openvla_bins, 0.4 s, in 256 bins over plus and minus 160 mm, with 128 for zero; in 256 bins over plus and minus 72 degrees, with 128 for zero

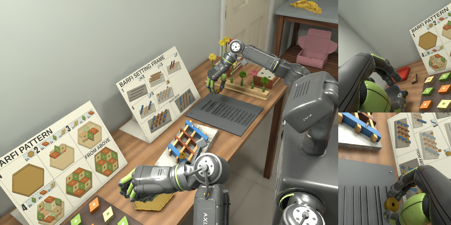R 230 -107 1522, 7 80 60, -94 26 -24, 19, tips 14 28 125, 23 61 125, 7 64 125, -10 43 56, -22 42 51. L -79 207 794, -41 70 59, 90 42 12, 29, tips 15 -26 123, 24 -71 125, 6 -71 124, -10 -40 66, -21 -39 59. Base. Camera 932, -7 -80 -59

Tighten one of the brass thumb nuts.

110 146 106 126 106 111 11 128 128 128 128 128 128 128 128 128 128 128 128 128 128 128 130 126 133 129 128 126 97 128 128 128 128 128 128 128 128 128 128 128 128 128 128 128 128 128 128
